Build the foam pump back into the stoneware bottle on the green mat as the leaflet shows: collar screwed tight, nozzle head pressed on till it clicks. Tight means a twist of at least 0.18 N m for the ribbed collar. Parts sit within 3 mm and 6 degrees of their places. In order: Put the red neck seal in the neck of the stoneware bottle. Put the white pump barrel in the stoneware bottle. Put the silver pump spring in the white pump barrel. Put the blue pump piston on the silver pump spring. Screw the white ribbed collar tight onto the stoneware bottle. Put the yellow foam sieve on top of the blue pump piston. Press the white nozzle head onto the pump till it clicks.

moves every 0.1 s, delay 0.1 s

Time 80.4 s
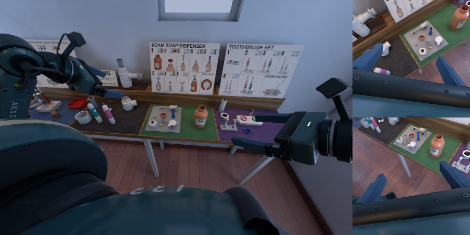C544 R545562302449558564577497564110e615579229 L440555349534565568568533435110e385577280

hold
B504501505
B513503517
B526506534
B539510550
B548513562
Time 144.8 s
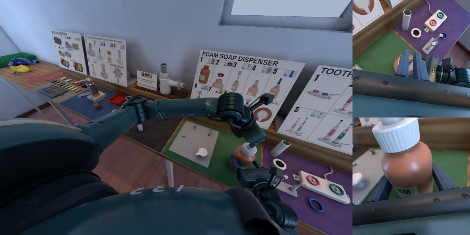C543 R573625316496527596600500504075e565614189 L575588314572569508511500401010e467570330

L500504500
L500502500
hold
hold
L500500500500501500515
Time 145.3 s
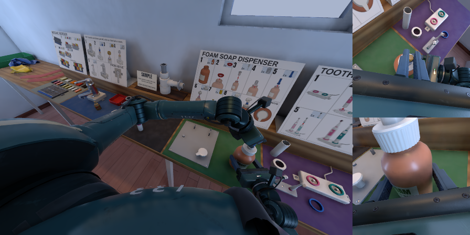C543 R573625316496527596600500504075e565614189 L575590314572569508511500401010e466570330

L500500500500501500514
hold
hold
L498497500
L493490500
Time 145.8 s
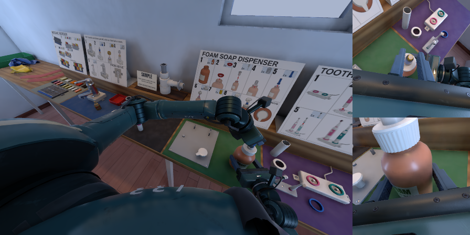C543 R573625316496527596600500504075e565614189 L575590314572569507510500401024e466570330

L484492501500501500536
L474502504500504501500
L466518507500507501500
L463530510500509501500
L463539510500509501500
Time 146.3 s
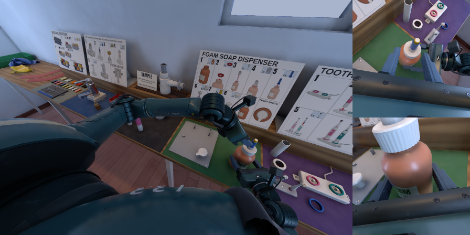C543 R573625316496527596600500504075e565614189 L563592316571570502503500400049e455570332

L464542511500510501500
L465542510500511501500
L465540511500511501500
L465535510500509501500
L465529510500508501500
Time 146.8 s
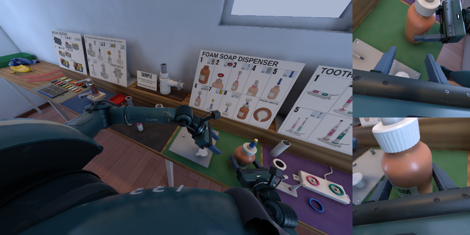C543 R573625316496527596600500504075e565614189 L544613321569571489485500401060e433573327

L470521509500506500500
L478514507500505500500
L487508505
L494504502
Le500496502
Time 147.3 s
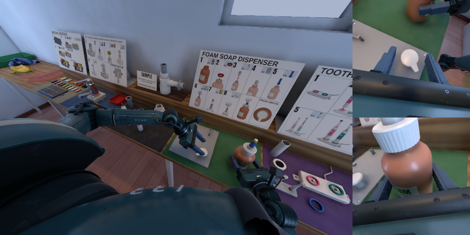C543 R573625316496527596600500504075e565614189 L532622325568571484477500403060e422572324

hold
hold
hold
L503505500
L505511499
L506515498
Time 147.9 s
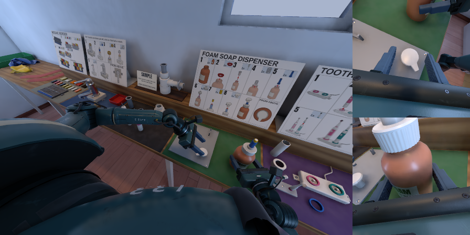C543 R573625316497527596600500504075e565614189 L532622325568571484477500403060e422571324

L505516498
L503515498
L501512499501500500500
hold
L500502500
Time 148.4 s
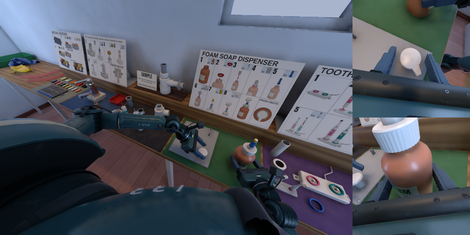C543 R573625316496527596600500504075e565614189 L534630324568572484477500403060e424575323

hold
L500500501500500500460
L500500501500500500460
L500500500500500500460
L500500500500500500460
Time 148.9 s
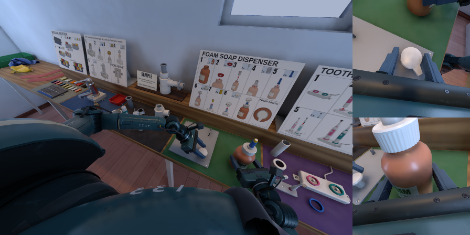C543 R573625316496527596600500504075e565614189 L534630324568572484477500403045e424575323

L500500500500500500490
L500500500500500500490
L500496500500500500490
L500489500
L502480500500499500500
L504473500500496501500
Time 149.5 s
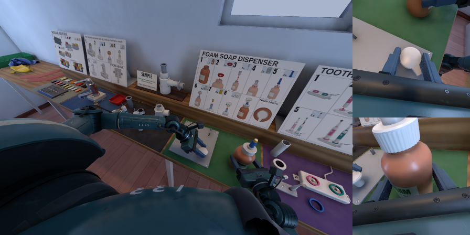C543 R573625316496527596600500504075e565614189 L534628324568572484477501403043e424574323

L510467498500492501500
L517463496500489500500
L524461495500487500500
L529461494500485500500
L531460494500484500500
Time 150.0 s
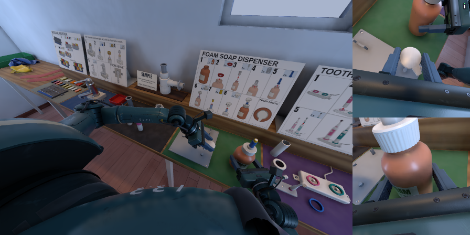C543 R573625316497527596600500504075e565614189 L541611322569572494491501400043e428571327

L532460493499484500500
L532460493499484500500
L532460493500484500500
L529464493500485500500
L526470494500485500500
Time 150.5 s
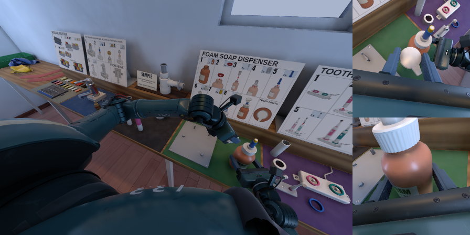C543 R573625316496527596600500504075e565614189 L558590319568572514520500402043e451570332

L526479494500486500500
L529487493500489500500e542489496
L528494493500492500500
L521499495500494500500
L513501497
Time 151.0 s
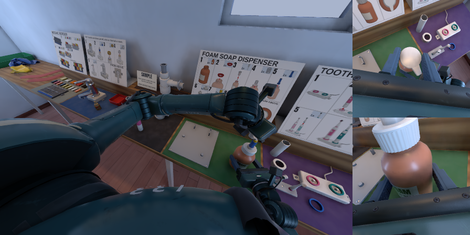C543 R573625316496527596600500504075e565614189 L572580315563572529541500409043e473564330

hold
hold
L500501500
L500501500500499500500
hold
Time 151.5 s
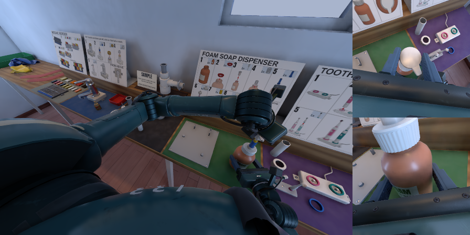C543 R573625316496527596600500504075e565614189 L576580315563572530543500410043e477564329

hold
L499504500
L499507500500499500500
L499510500
L500511500
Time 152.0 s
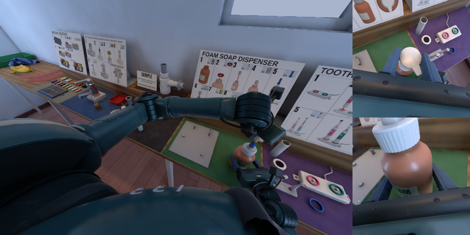C543 R573625316496527596600500504075e565614189 L575582315562572531545500410043e477565329

L500511501
L500511501
L500509500
L500509500
L500509500
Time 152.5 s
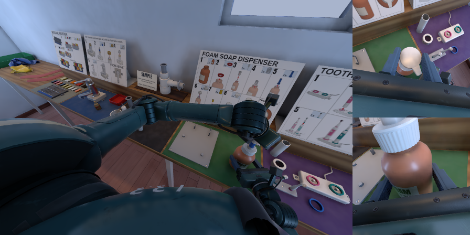C543 R573625316496527596600500504075e565614189 L575586315562571532545500411043e476568328

L500510500
L500512501
L500513501
L500511501
L499510500
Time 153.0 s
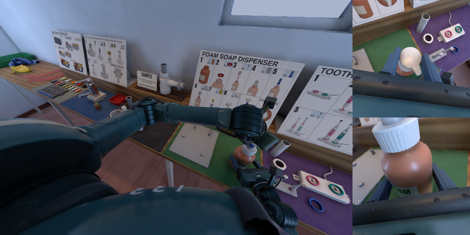C543 R573625316496527596600500504075e565614189 L576588315563571532545501411043e476569328

L499507500
L500504501
L500500501
L500498500
L500497500
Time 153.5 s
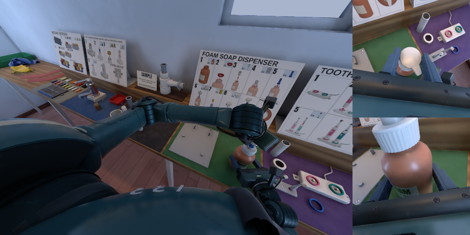C543 R573625316497527596600500504075e565614189 L575588315562571532545500411043e476569328

hold
hold
L500500500
R500500500500500500525 L500502500500500500519
hold
hold
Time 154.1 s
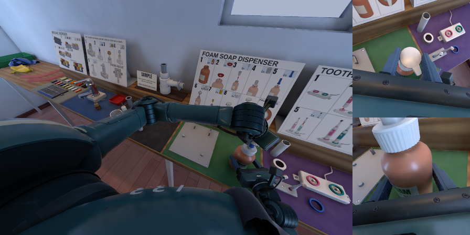C543 R573625316496527596600500504075e565614189 L575588315562572532545501411044e476569328

hold
R500500500
hold
R500500499 L499500500
R500498493 L496494498
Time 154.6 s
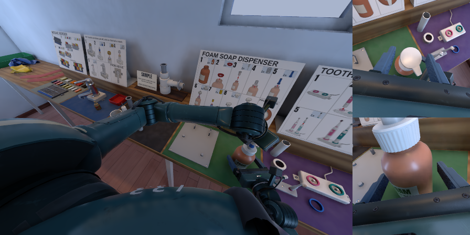C543 R573625316496527596600500504100e565614189 L575588315562572531545501411062e476569328

R501495484 L491487495
R501491471 L484476492
R501486462 L479468489
R500479461 L477464489
R500475465 L478465490
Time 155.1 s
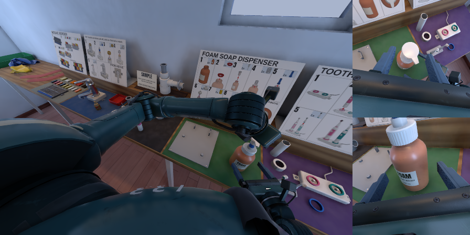C543 R573621303497528596600500503100e565611178 L568577311562572531545500411062e474565330

R500478475e502486475 L484473492500500500500
R500485485e503491485 L490482495
R501493494 L496492498
R501498498
L500500499
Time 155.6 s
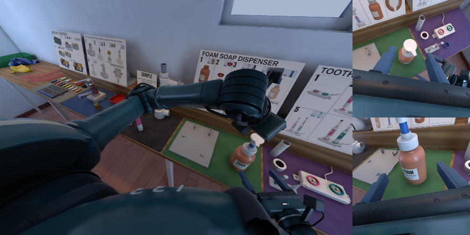C543 R574613293497528596600500503100e566604166 L562567308562572531545500411062e474559332

hold
R500500500
hold
hold
hold
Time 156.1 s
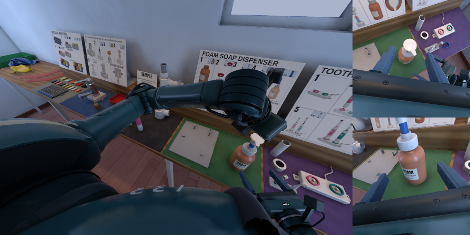C543 R574612293497527596600500503100e566604166 L562567308562572531545500411062e474559332

hold
hold
hold
hold
hold
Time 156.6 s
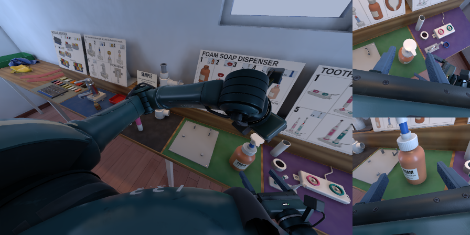C543 R574612293497527596600500503100e566604166 L562567308562572531545500411062e474559332

done
